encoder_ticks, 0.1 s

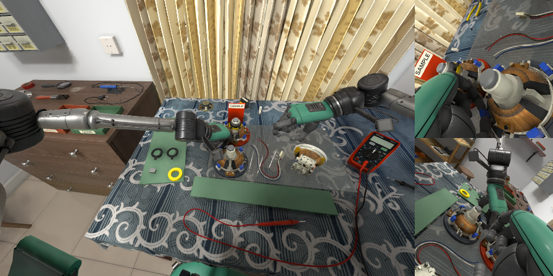R joints 89 38 -84 71 139 -73 -86, 543 -76 106, -9 33 -94, -26 90 34, 22, tips 17 21 106, 17 73 108, 6 44 74, -10 40 66, -22 39 59. L joints 97 56 -107 118 42 -44 47, 517 119 26, 11 6 -99, -83 56 -6, 3, tips 18 -34 106, 18 -58 108, 7 -45 62, -10 -43 56, -22 -42 51. Torso joints 180. Base. Head 18 36. Camera 171 27 473, 63 25 -73, 30 -95 -6
3060,2484,1090,2851,3624,1214,1073,22,17,21,106,17,73,108,6,44,74,-10,40,66,-22,39,59,3151,2684,833,3386,2531,1546,2584,3,18,-34,106,18,-58,108,7,-45,62,-10,-43,56,-22,-42,51,180,0,0,2048,2253,2457

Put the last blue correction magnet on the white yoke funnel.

3060,2484,1090,2851,3624,1214,1073,22,17,21,106,16,73,108,6,43,74,-10,40,66,-21,39,59,3150,2684,832,3385,2529,1546,2584,6,18,-31,106,19,-60,108,7,-45,62,-10,-43,56,-21,-42,51,180,0,0,2048,2253,2457
